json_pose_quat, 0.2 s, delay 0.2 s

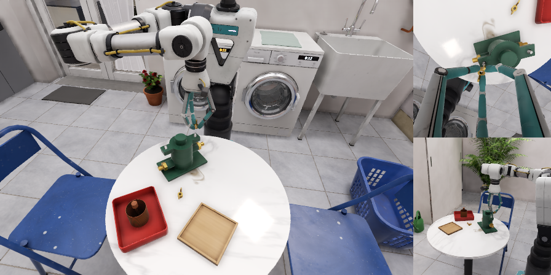R 375 -15 162, 0 1 -100, 10 -100 -1, 11, tips 0 -11 199, 8 6 199, -12 8 200. Camera 911 156 594, -73 -18 -65, -27 96 4
{"arm": {"position": [0.375, -0.015, 0.162], "rotation": [0.005, -0.999, -0.048, 0.000], "gripper": 0.011, "thumb": [0.000, -0.011, 0.199], "index": [0.008, 0.006, 0.199], "middle": [-0.012, 0.008, 0.200]}}

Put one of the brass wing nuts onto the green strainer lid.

{"arm": {"position": [0.375, -0.020, 0.155], "rotation": [0.001, -0.999, -0.042, 0.001], "gripper": 0.000, "thumb": [-0.001, 0.001, 0.195], "index": [-0.005, -0.001, 0.194], "middle": [0.005, -0.006, 0.192]}}
